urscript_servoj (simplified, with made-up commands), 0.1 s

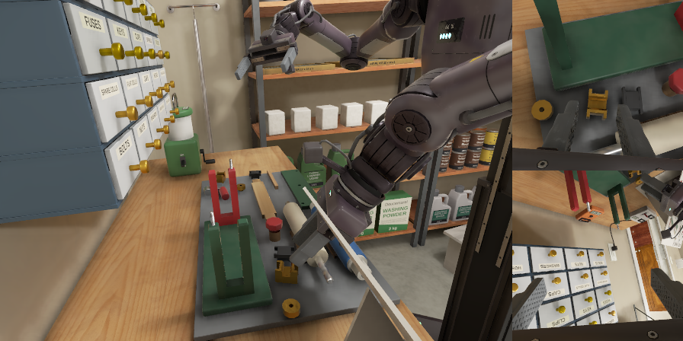R joints -2 67 19 125 -58 17 -103, 476 -202 338, 48 75 -45, -81 58 11, 110. L joints 89 52 -123 119 -26 -39 -63, 486 130 79, 57 -21 -80, -34 -94 0, 40. Torso joints 842. Base. Camera 596 495 371, -12 -92 -38, -99 16 -7
right: servoj([-0.0385, 1.1731, 0.3242, 2.1827, -1.0075, 0.2906, -1.8009])
right: rq_move(0)
left: servoj([1.5460, 0.9036, -2.1394, 2.0800, -0.4500, -0.6727, -1.1042])
left: rq_move(163)
set_torso([0.842])
set_base([0.000, 0.000, 0.0000])

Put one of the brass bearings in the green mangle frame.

left: servoj([1.5369, 0.8946, -2.1407, 2.0685, -0.4410, -0.6728, -1.1081])
set_base([0.000, 0.000, 0.0004])
